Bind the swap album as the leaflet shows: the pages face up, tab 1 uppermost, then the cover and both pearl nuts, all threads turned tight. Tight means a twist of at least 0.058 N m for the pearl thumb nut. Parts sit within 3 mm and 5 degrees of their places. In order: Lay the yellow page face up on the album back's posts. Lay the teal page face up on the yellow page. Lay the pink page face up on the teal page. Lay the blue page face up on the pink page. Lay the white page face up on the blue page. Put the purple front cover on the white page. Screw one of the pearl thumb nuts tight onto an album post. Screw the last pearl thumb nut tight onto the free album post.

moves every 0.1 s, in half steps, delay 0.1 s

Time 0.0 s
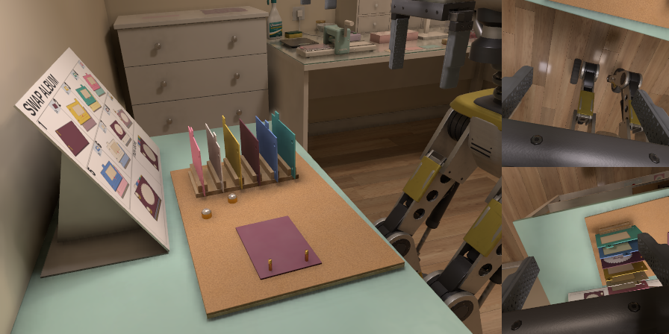C527 R533518461500600500525500403110e544474531 L560537393500600500475500597110e606494339

hold
B505500501
B518500502
B535500503
B546500504
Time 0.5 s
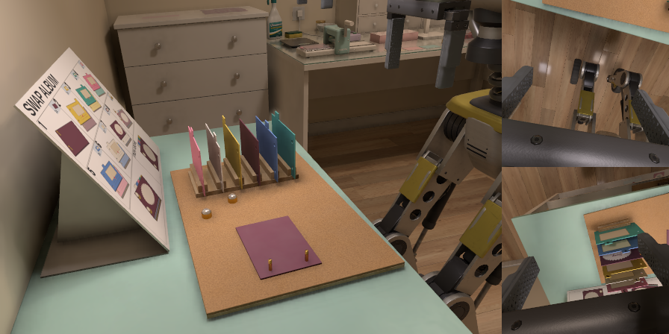C527 R529517460500600500526500403110e541474530 L556537392500600500474500597110e603494338

B548500504
B540500504
B526500503
hold
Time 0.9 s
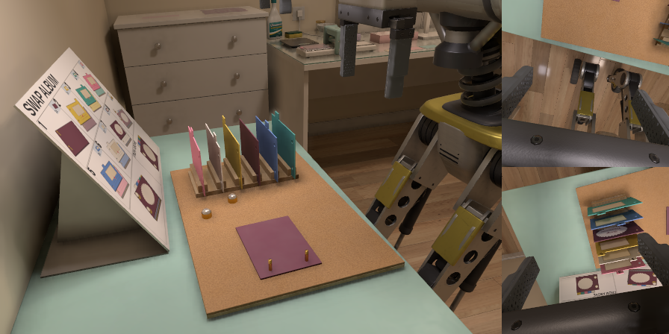C527 R510518453500600500527500404110e522475524 L538537386500600500473500596110e586494333

hold
hold
hold
hold
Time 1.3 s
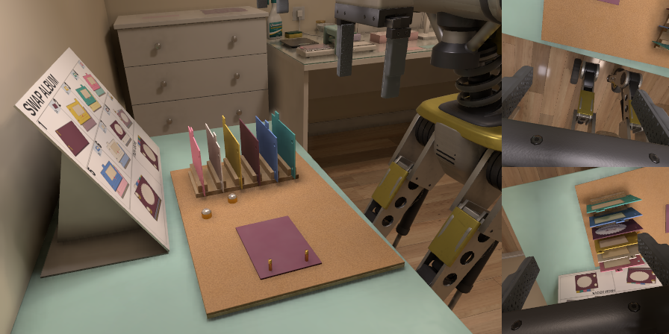C527 R510517453500600500527500404110e519474524 L538537386500600500473500596110e584494332

hold
hold
R489520492500520500460 L486504498504488511500
R478540484500540500460 L470508495508478524500
R469556478500554500460 L461510491513470533500
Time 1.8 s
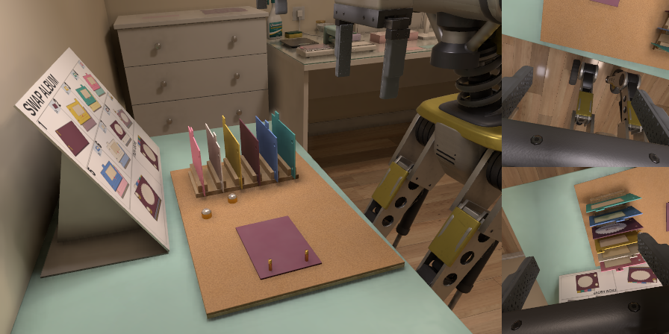C527 R509519453500600500522500402109e519475523 L537537386497600501470498595110e585494331

R466562476500562500460 L457510491518464536500
R464564476500566500460 L455510490522462536500
R464566476500568500460e489512472 L453508490524464537500
R464566476500568502460 L453506490526464537500
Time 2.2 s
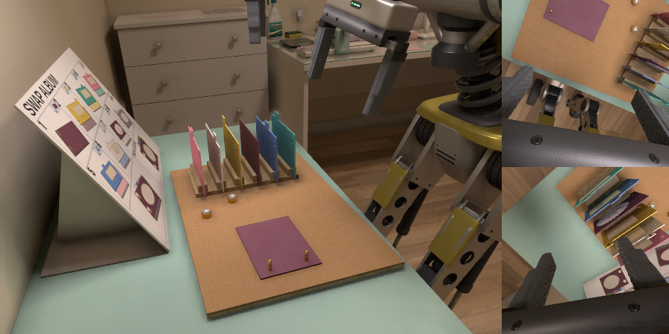C527 R502532448500600500478501402069e516479518 L528540384471595509450477584110e593499328

R464564476500566502481 L455506490528466535500
R464564476500566500500 L455506488531468534500
R464566476500568500500 L455506488533470534500
R464566474500568502500 L457506491535472534500
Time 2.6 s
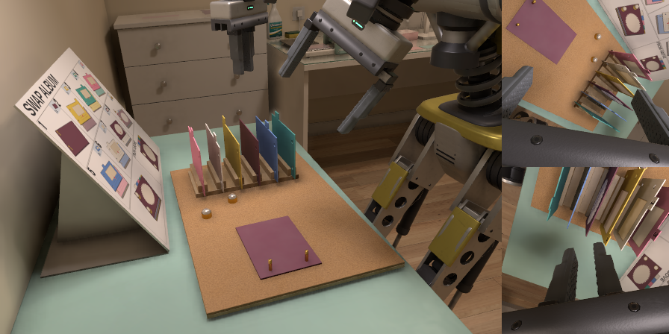C527 R494546443500600501434501425019e514483511 L518541381445582517441448561110e603504325

R466562476498564502500 L459504491537474533500
R471552481498554502500 L465502492532480526500
R478538484500542500500 L475502494525484519500
R487522492500522500500 L487502496514492511500
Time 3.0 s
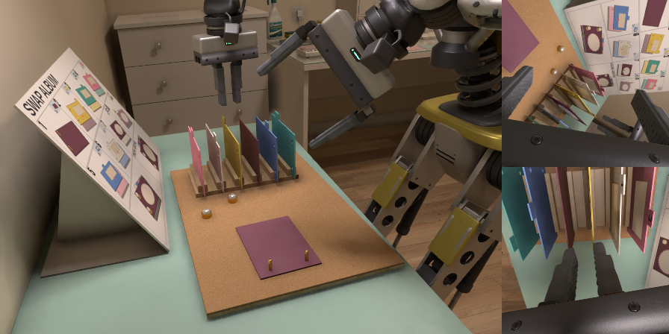C527 R487559438500600500407500462019e511489504 L509542379425562522447423534110e609509324

hold
hold
R500498500500500500500
hold
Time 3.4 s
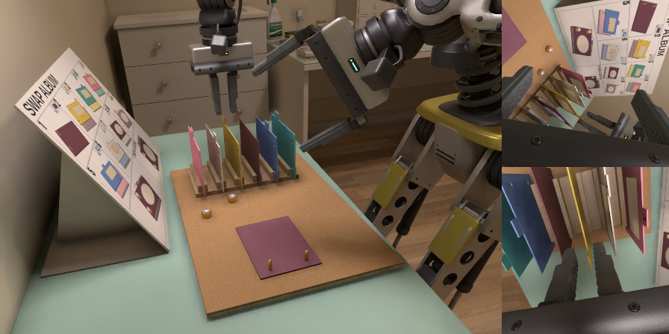C527 R485562437500600500404500472019e511491502 L507542379421557523449418527110e610510324

hold
R500514498e501500496
R500528498
R500536500
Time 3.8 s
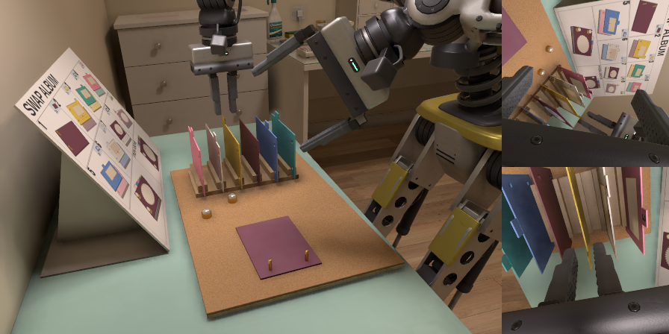C527 R485562436500600500404500472019e511491501 L508542379421557523449418527110e610510324

R500538500
R500534500
R500528500
R500518500
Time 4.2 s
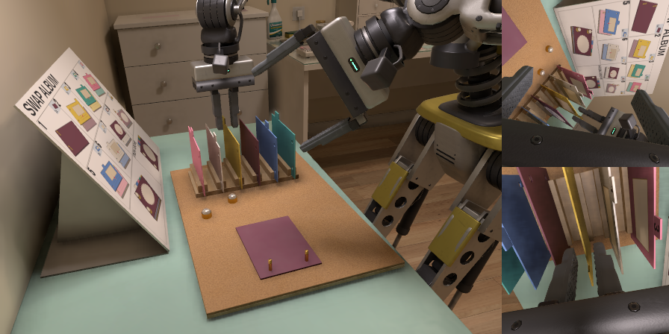C527 R485570436500600500404500472019e510494500 L508542379421557523449418527110e610510324

R500512500
hold
R500502500
hold
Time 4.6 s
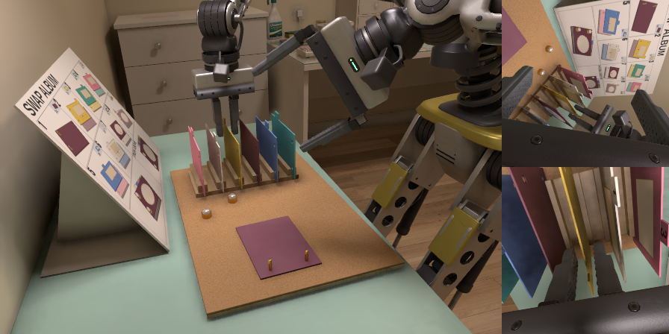C527 R485573436500600500404500472019e510496500 L508542379421557523449418527110e610510324

hold
R500500500500500500481
hold
hold
hold
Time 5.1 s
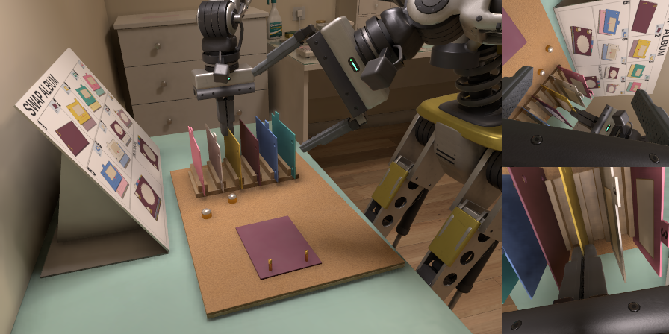C527 R485573436500600500404500472001e510496500 L508542379421557523449418527110e610510324

R500478500
R500442500
R500410500
R500394500
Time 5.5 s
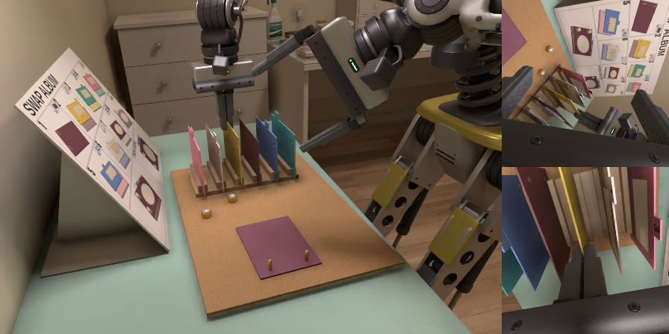C527 R485568436500600500404500472001e510493501 L507542379421557523449418527110e610510324

R503396494498504498500
R509412483495510493500
R519440463493520483500e508484475
R531470440489532470500e502506456
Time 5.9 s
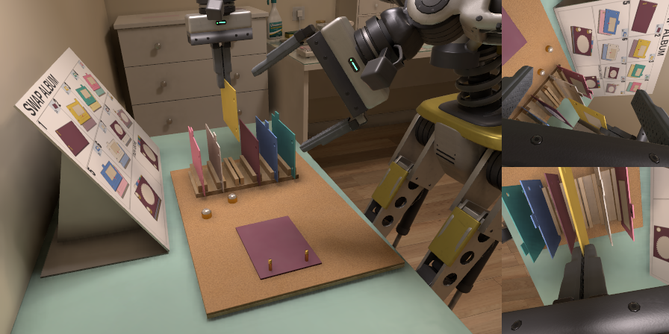C527 R486547435502600498403502475001e513484502 L508542379421557523449418527110e610510324

R537490425486538461500e499524449
R540500422489540458500
R540502420491540458500
R540506422493538456500 L500498500
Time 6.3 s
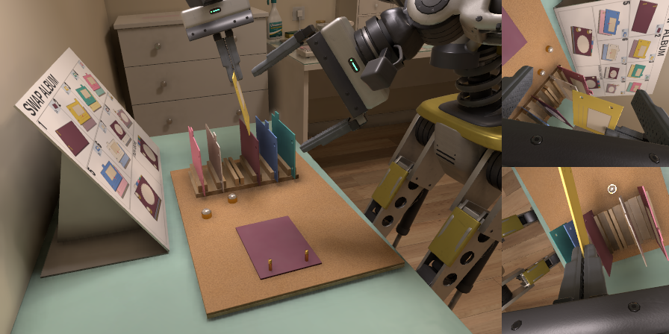C527 R493542420526596487403526499001e513488491 L507542379421557523449418527110e610510324

R534508431495534459500
R528512444498526467500
R519508463500516478500
R509504483500508490500
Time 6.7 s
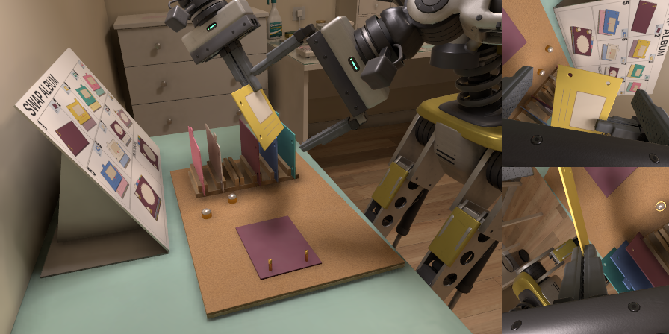C527 R501544406548584475418553521001e514497480 L507542379421557523449418527110e610510324

hold
R498500502
hold
hold
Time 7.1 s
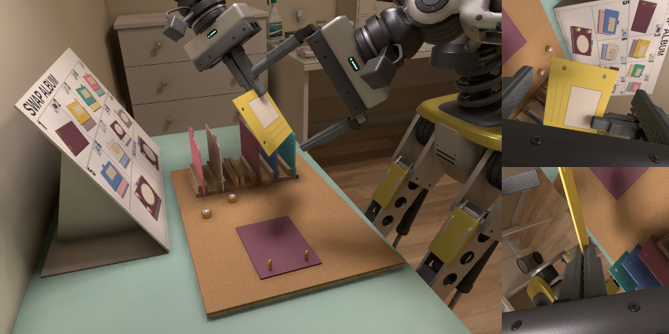C527 R502545403551582473421557523001e515499478 L507542379421557523449418527110e610510324

L485512506
L470522511
L461530514e455504504
L463528514
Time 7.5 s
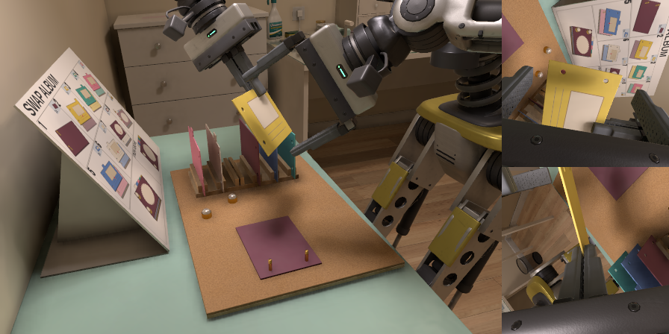C527 R502545403550582473421557523001e515499478 L503545380421557524449418527110e606511325

L472520511
L483514505
L492506501
hold
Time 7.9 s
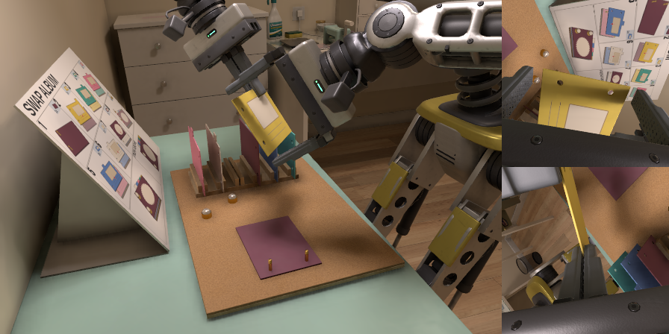C527 R501545403550582473421556523001e515499478 L498549382421557523449418527110e599512326

hold
L500500502500500500479
hold
hold
hold
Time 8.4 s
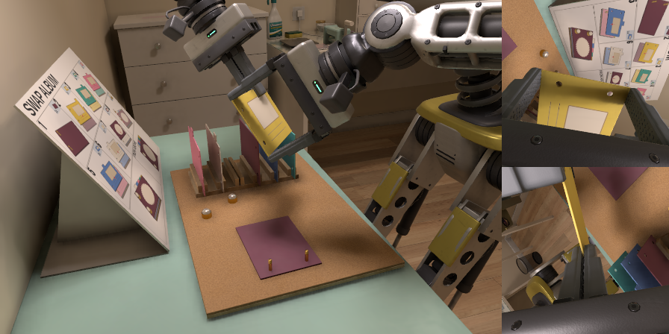C527 R502545403550582473421556523001e515499478 L498549382421557523449418527093e599513326

hold
L500500500500500500495
hold
hold
R500500500500500500518
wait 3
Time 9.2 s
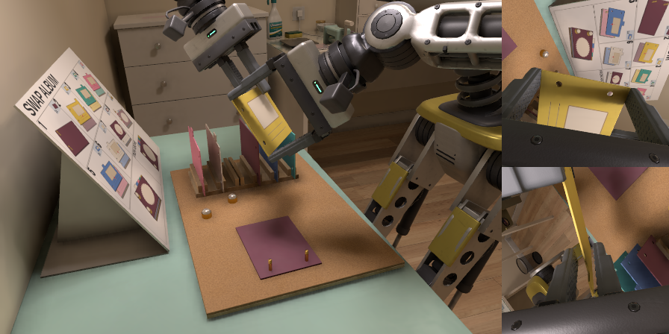C527 R502545403551582473421556523019e515499478 L498549382421557523449418527094e599513326

R493488505 L500502498500500498500
R479468515500498502500 L502506498501498494500
R481470529500494510500 L505518495503494484500
R497496544501486518500 L506538491507488471500
R509520554500480524500 L508550487509482461500
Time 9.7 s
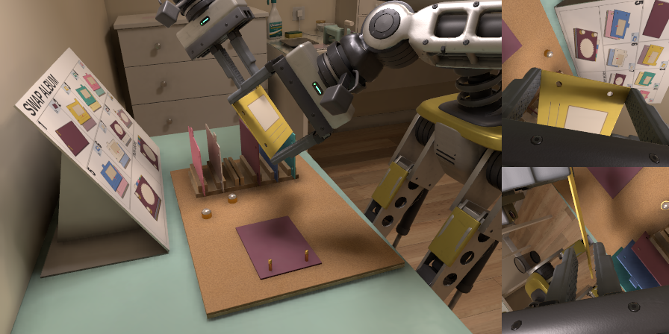C527 R499540406549583474419554522019e515496479 L498551382424561523444421525094e598512326

R517530556502478527500 L511554486507480457500
R519534554502478527500 L511552484505478458500
R521534554503478527500 L511552484505478458500
R519534554506478525500e502476549 L511552484503476458500
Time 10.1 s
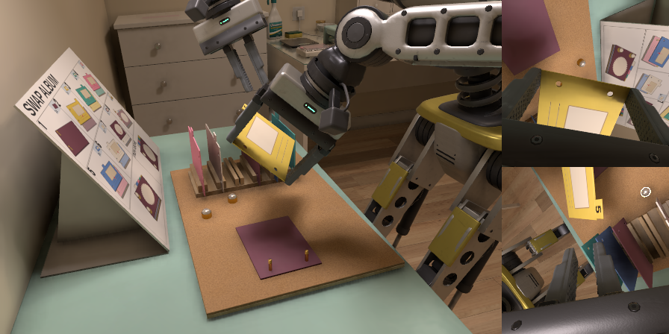C527 R502546418535592481408537509019e512491494 L500562379442580517421440511094e591512328

R519534552506476523500e505476543 L513550486501474460500e457496517
R519534552506476523500 L513548484499474461500
R521534554508476524500 L511548484499474461500
R519534554508476524500 L513550484497472461500
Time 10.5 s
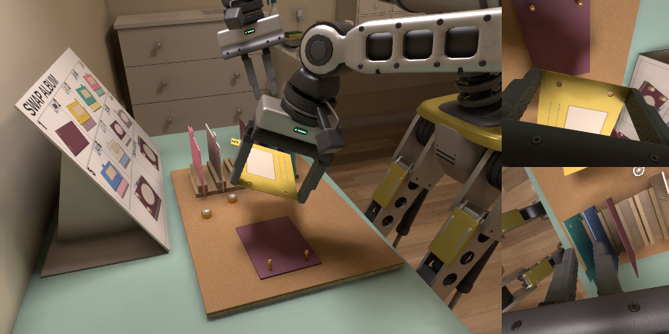C527 R506553429520597489402519493019e512487504 L503573375466594510406466495094e582512331

R519534554510476522500 L513548486494472462500
R518528548509478520500 L510542488492476466500
R514522539507482515500 L508534489493480472500
R508514524506490511500 L505520493495486483500
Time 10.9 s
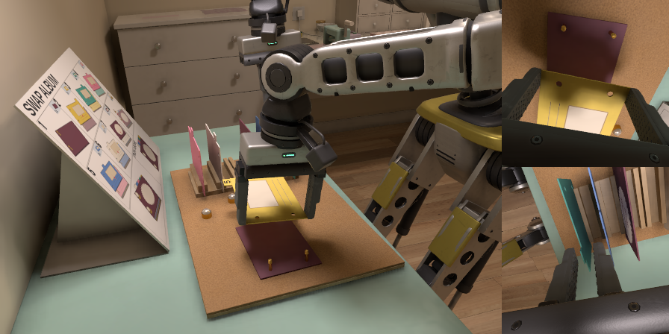C527 R510560441504600497403504477019e513484511 L505583372492600502403493476094e572514337

R504506511503496505500 L503508496
L502502498
hold
hold
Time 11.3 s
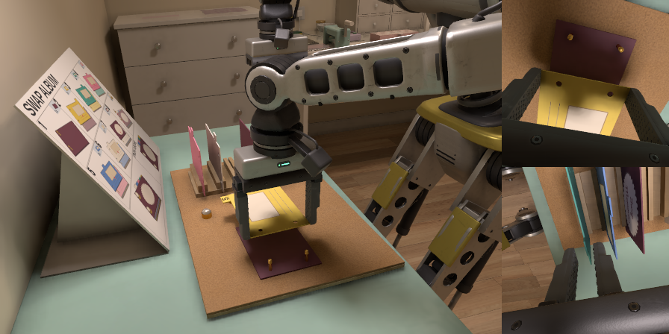C527 R511562444500600500404500472019e514483512 L506586371500600500405500470094e569515339

R500510500 L506506479
R500520500 L509510459502502500500
R500528500 L513514449
R500530500 L512514453502500500500
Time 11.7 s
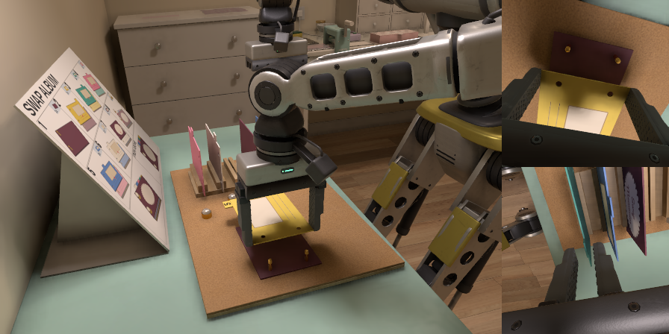C527 R511564444500600500404500472019e513484512 L507587367500600500404500471094e571515338

R500530500 L507516471502500500500
R500528500 L502520488
R500524500 L500522498
R500518500 L500520502
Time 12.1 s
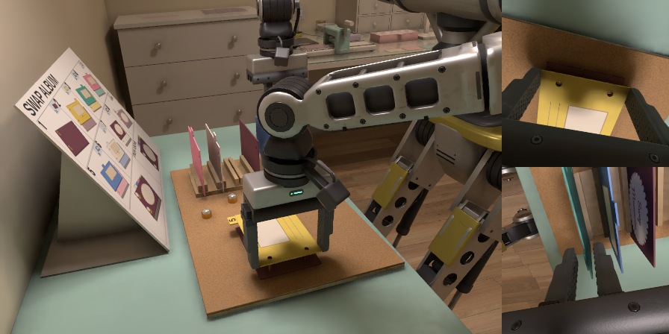C527 R511570444500600500404500472019e512487511 L509591360500600501404500471094e575517335

R500512500 L500514502
R500506500 L500510500
hold
R500502500 L500502500
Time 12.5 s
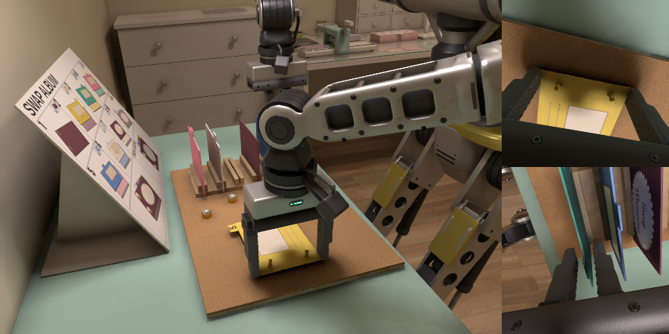C527 R511573444500600500404500472019e512489510 L509594361500600501404500471094e574518336

hold
R500500500
R500498500500500500481 L500500500500500500510
L500500500500500500508
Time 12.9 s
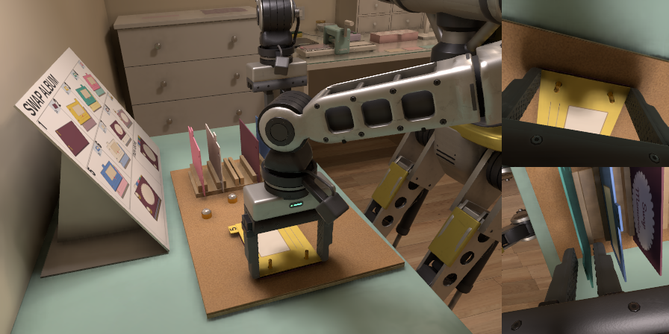C527 R511573444500600500404500472019e511489510 L509594361500600501404500471094e574519336

R500500500
hold
R500494500 L500496500
R500462500e508476503 L500474500
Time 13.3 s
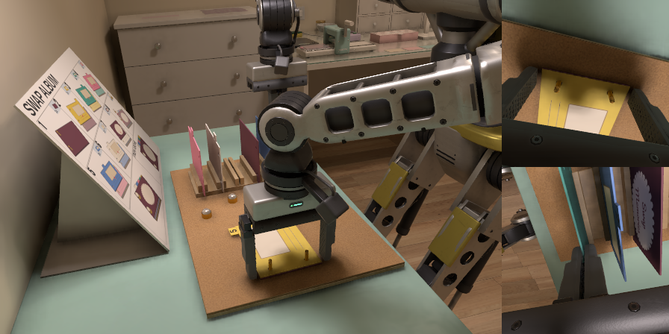C527 R511573444500600500404500472001e512489510 L509594361500600501404500471102e574519336

R500426500e514458513 L500450502500502502500
R500400500e519450518 L501440508504510513500
R500392498 L499444518506518525500
R498402487499504496500 L496444522506524536500
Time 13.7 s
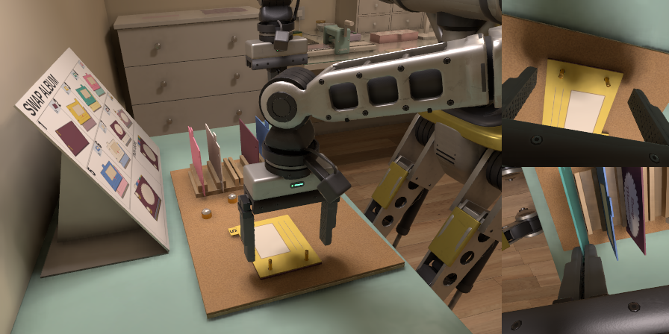C527 R511560444500600500404500472001e514481512 L509586361496600502403497474102e577515334

R494424475496510489500 L496440526505528539500
R488460453491520480500 L495438528505528541500
R485490433488528474500 L497436528503528541508
R483506422489532468500 L497436528501528543500
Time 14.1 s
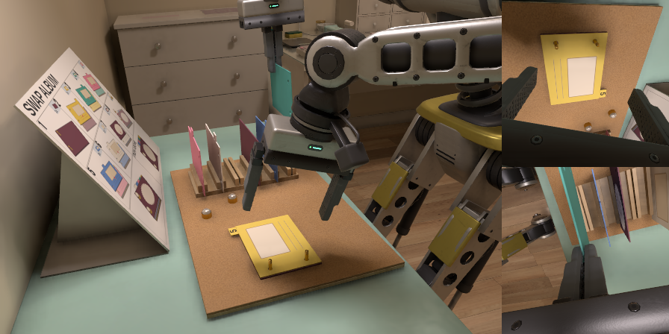C527 R510543439507600496402506480001e516478511 L508573367469595509405470492102e589512329

R481508422489534468500 L498436526499526542500
R481506424491532468500 L498436526497524542500
R481504424494532466500 L497434528495524544500
R481504422496532465500 L500434526493522543500
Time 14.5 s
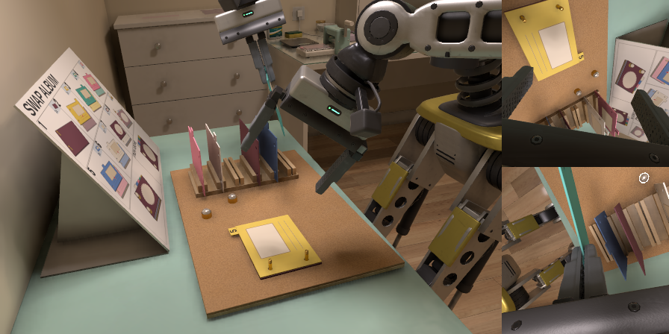C527 R506544422529595485404529502001e512486499 L508559372444581517419442510110e600511325

R483504424496530465500 L500434524493520543500
R485502436497524471500 L500444522492516537500
R486502453499518480500 L501458516493512527500
R492502474500510490500 L500478510497506516500
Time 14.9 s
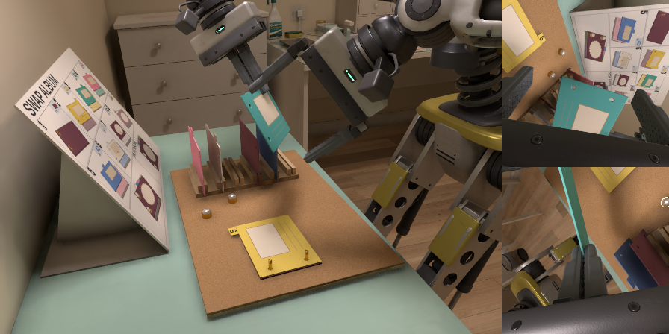C527 R503545407548584475417552520001e513497482 L507546378424561522443421525110e609511324

R497500491
hold
R498498502500500500500
hold
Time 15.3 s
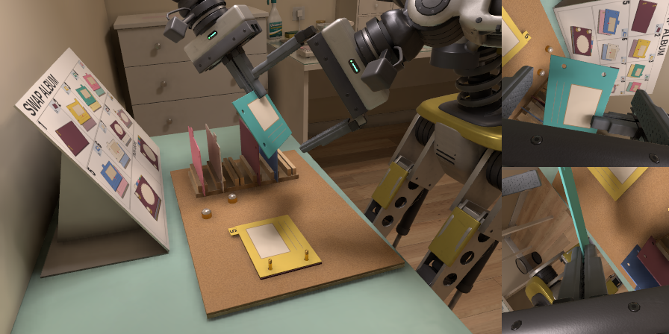C527 R502545403550582473421556523001e515499478 L508543379421556523450418527110e610511324

hold
L483512503e480496501
L468522509
L460528511
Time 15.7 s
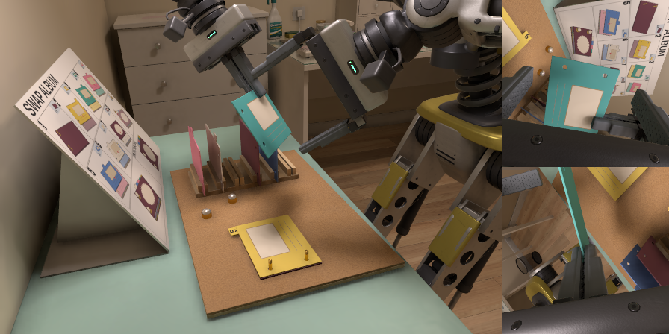C527 R502545403550582473421556523001e515499477 L506544379421556523450418527110e609511324

L461528512
L472520509
L483512505
L491506503
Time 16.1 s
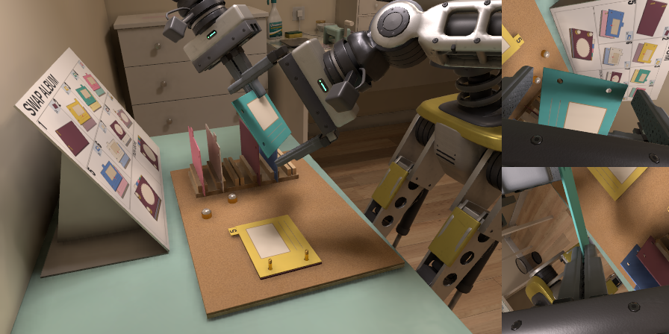C527 R501545403550582473421556523001e515499477 L499549382421557523449418527110e600512326

hold
L500500500
L500498500500500500479
hold
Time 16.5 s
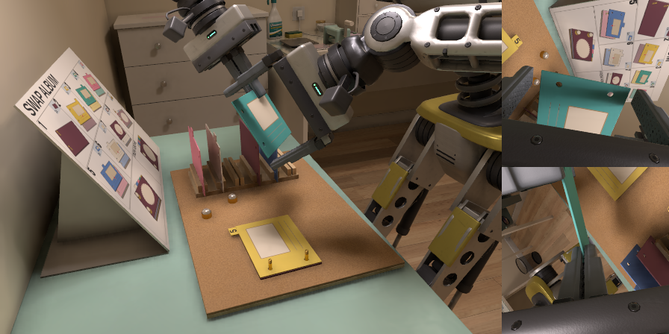C527 R501545403550582473421556523001e515499477 L497550382421556523450418527110e599513326

L500500500
hold
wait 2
R500500500500500500517
hold
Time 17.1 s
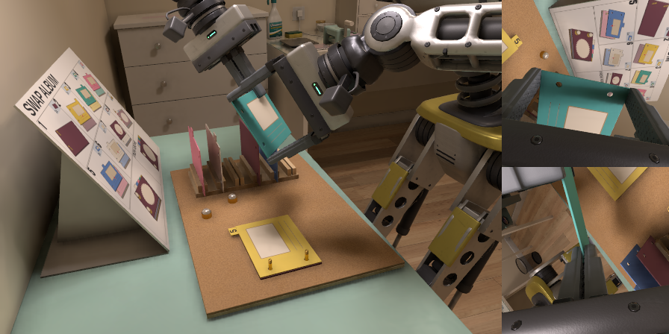C527 R501545403550582473421556523001e515499477 L497550382421556523450418527094e599513326

hold
hold
R491490505 L500502498500498498500
R475468514500498502500 L502506498501498494500
R461468526499494508500 L503518496505494485500
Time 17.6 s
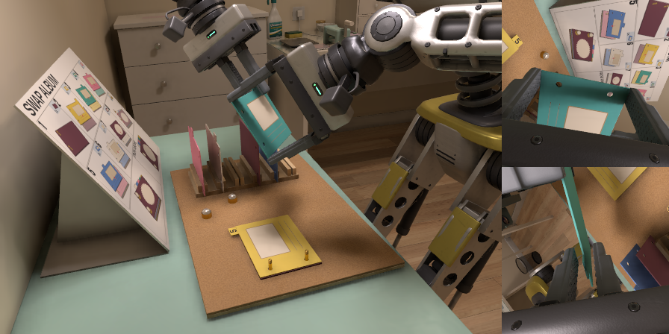C527 R501544404550582473421556523018e515499477 L498550382421557523449418527094e599513326

R458494533501486518500 L506538491507488471500
R455520537502480525500 L509550485507482461500
R457530537502478527500 L511554486507480459500
R457536537502478527500 L511554486507478459500
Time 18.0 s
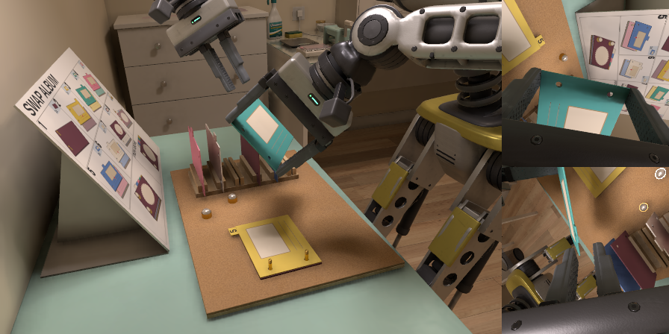C527 R492542410543587477413547516018e515497477 L499557380431570520432429519094e595513327

R459536536503478527500 L511552486505478458500
R459534536505478527500 L511550486503478458500e457492515
R457532535506478525500 L511550484501476458500
R459534536506476525500e497490516 L511550484499474459500
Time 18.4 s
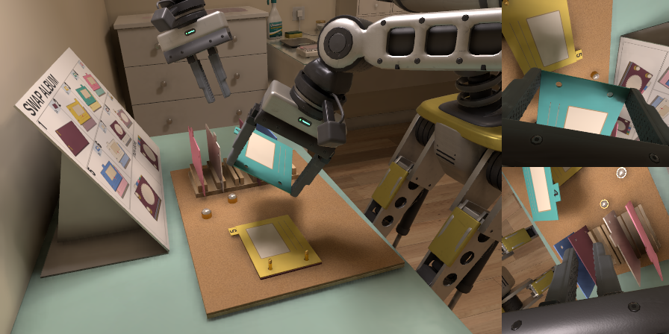C527 R483550418528595485404528501018e514496482 L501568377453587514412453503094e587512329

R459534536506476523500e497492516 L513550486499474461500
R459532538508476524500e495498515 L513548486497474461500
R457532535510476524500 L513548484494472462500
R462528532508478522500 L513544486492476466500
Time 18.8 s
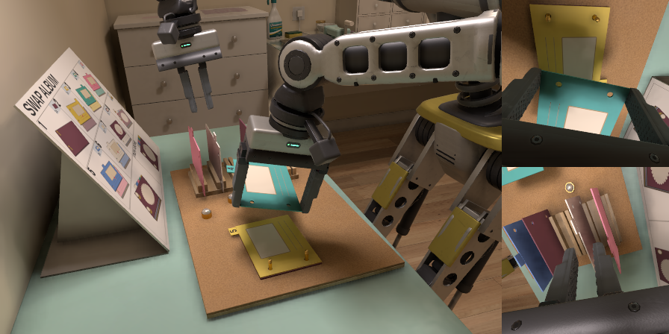C527 R474557426512599494402511485018e513495485 L504579374479598506403481485094e576513334

R469522525507482515500 L510534490493480472500
R481514517504488511500 L505520495495486483500
hold
hold
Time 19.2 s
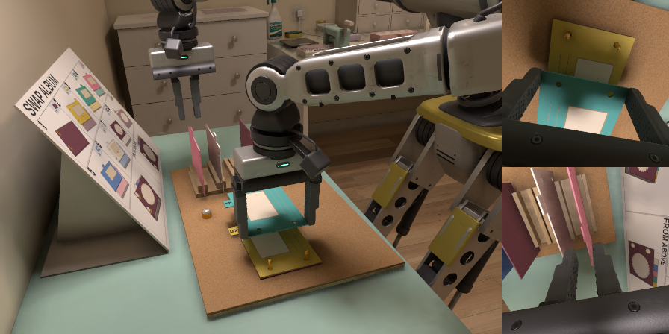C527 R468562431501600500404500472018e512496487 L506586371499600500404499471094e569515339

hold
R500500500 L500500498
R500506500 L504502489
R500514500 L509506469
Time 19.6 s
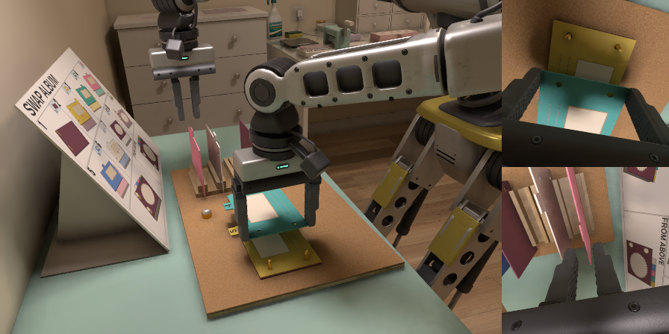C527 R468562431500600500404500472018e512496487 L506586371500600500404500471094e569515339

R500524500 L514510454502500498500
R500530500 L515510450
R500532500 L510512463
R500530500 L505516481500502502500
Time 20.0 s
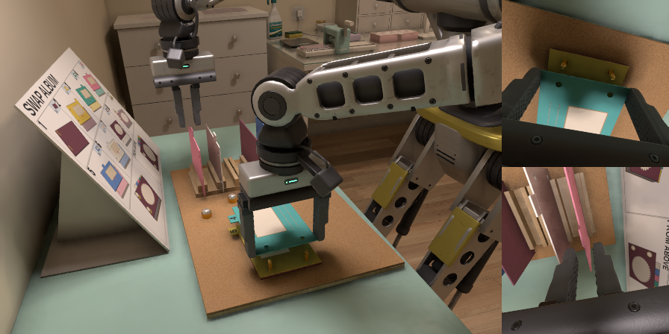C527 R468566431500600500404500472018e512498487 L508588363500600501404501471094e573516336

R500526500 L501520494
R500520500 L500520500500500500500
R500514500 L500518500
R500510500 L500512500
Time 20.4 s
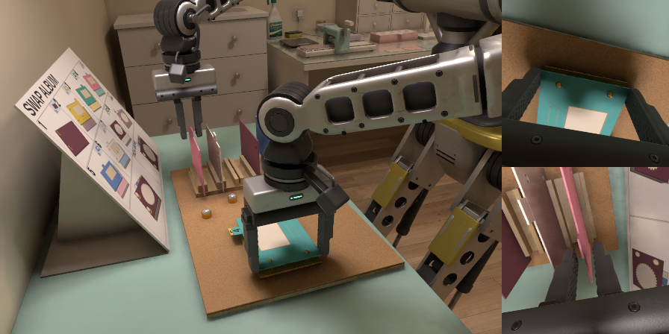C527 R468572431500600500404500472018e512501487 L509592360500600501404500471094e574517336

L500506500
hold
hold
hold
R500500500500502500481 L500500500500500500510
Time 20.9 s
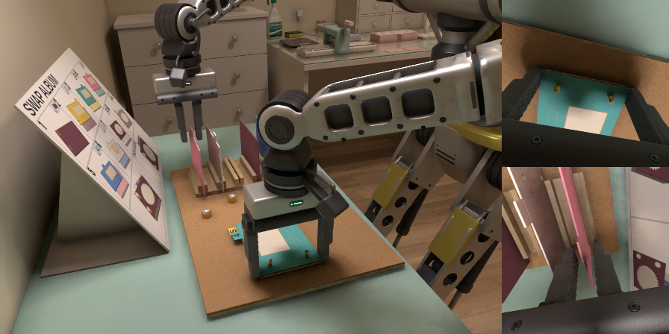C527 R468573431500600500404500472018e511502486 L509594360500600501404500471094e574518336

L500500500500500500508
hold
hold
R500480500 L500486500
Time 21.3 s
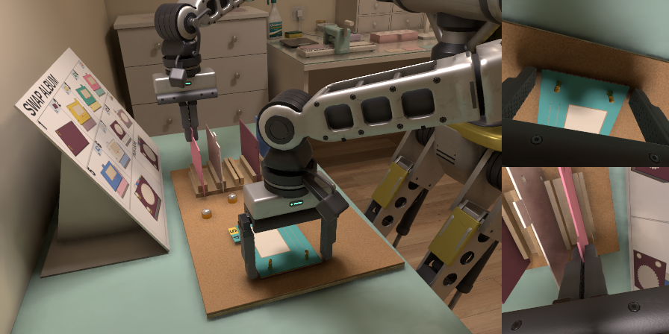C527 R468573431500600500404500472001e511502486 L509594360500600501404500471104e574518336

R500444500 L500460500
R500410502 L499444506503506509500
R500392500 L500444514505514519500
R507396495500502498500 L499446520507522530500
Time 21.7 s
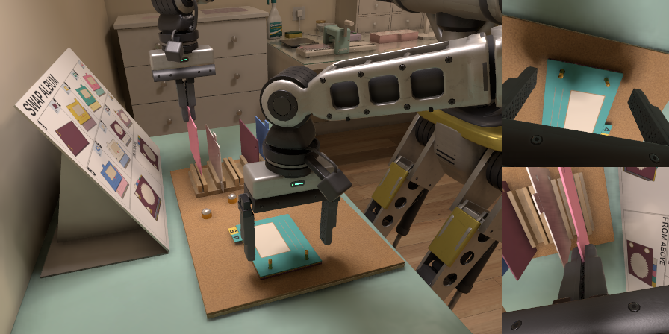C527 R467560431500600500404500473001e512496487 L509586361496600502403496474102e576515335

R515410486497506493500 L496442526506526538500
R527438474494514485500 L495438528505528541500
R542466454490524476500 L495436528503528541500
R555488442489530470500 L498438526501528541508
